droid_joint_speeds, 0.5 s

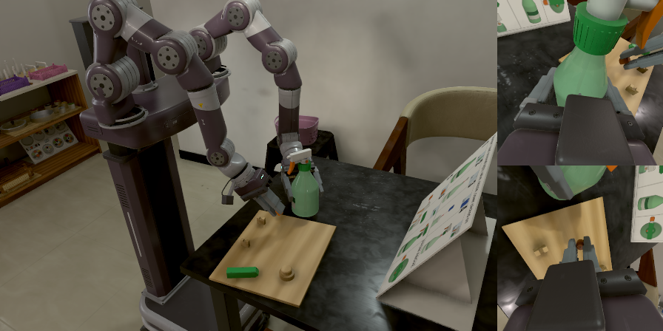R joints -21 17 96 58 -1 -29 -73, 425 -46 829, 57 23 -79, 81 2 58, 14. L joints 9 59 68 57 -56 -71 -3, 453 73 815, 62 -70 -37, -74 -67 1, 81. Torso joints 788. Base. Camera 909 -806 1488, -52 70 -49, 83 55 -10

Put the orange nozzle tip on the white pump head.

[0.40, 0.57, -0.26, 0.32, -0.77, -1.69, -0.18, 1.00, 0.00, -0.03, 0.01, 0.02, 0.00, 0.00, 0.00, 0.23, -0.007, 0.000, 0.000, 0.000]
